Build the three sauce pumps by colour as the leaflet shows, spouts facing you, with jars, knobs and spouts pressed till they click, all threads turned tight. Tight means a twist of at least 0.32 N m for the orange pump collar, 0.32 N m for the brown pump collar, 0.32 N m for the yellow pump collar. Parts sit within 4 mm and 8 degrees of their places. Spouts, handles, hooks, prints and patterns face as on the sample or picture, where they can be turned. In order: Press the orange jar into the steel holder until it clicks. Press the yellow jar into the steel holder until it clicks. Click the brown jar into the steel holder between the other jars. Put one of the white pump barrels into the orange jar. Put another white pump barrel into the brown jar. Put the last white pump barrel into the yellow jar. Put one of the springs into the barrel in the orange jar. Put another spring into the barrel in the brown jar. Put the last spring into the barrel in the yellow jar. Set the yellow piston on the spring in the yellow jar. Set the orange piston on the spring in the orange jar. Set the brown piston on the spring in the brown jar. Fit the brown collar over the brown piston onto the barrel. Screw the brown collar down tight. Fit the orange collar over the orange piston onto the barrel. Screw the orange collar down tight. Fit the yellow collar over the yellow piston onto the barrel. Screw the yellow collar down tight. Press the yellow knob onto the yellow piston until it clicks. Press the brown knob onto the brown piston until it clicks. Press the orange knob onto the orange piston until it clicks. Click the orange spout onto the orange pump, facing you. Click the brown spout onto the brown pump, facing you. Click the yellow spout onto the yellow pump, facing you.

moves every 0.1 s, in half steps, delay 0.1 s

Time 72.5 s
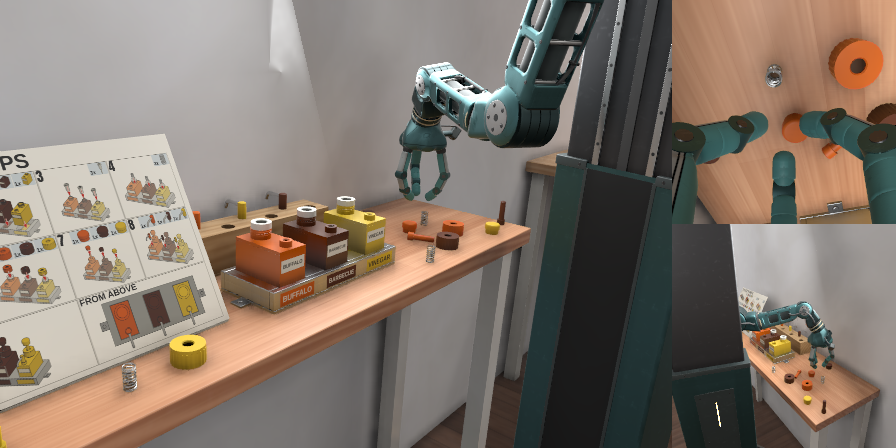C517 R551581566500600499508499400029t500477652i519511653m480511652e574529486

R519530524502504501500
R508514509
R502502501
hold
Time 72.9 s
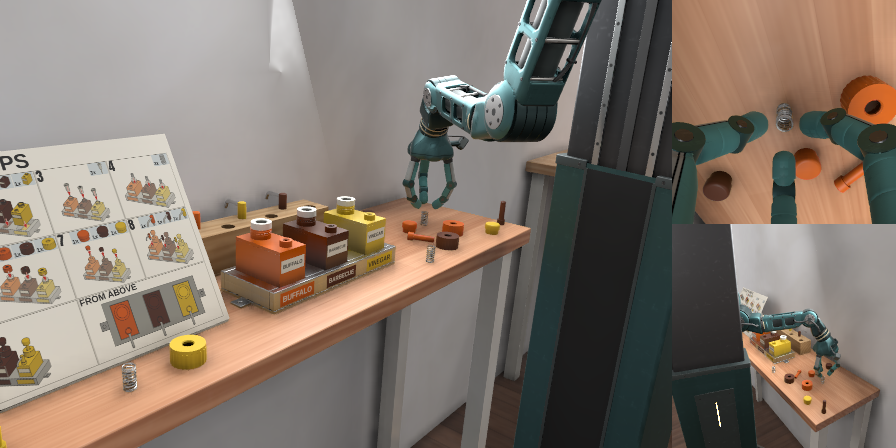C517 R555586571500600499505499400029t500477652i519511653m480511652e574528490

hold
hold
R500510500
R500520500
R501526498
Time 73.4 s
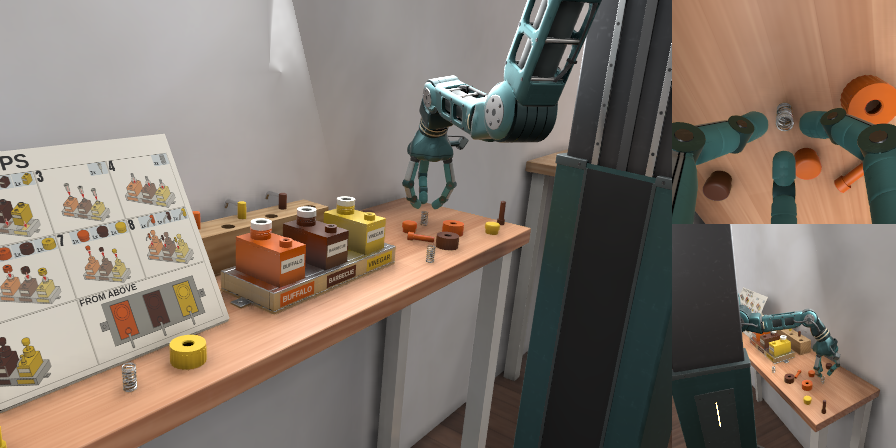C517 R554586571500600500505500400029t500477652i519511653m480511652e574528490

R500524500
R500522500
R500516500
R500508500
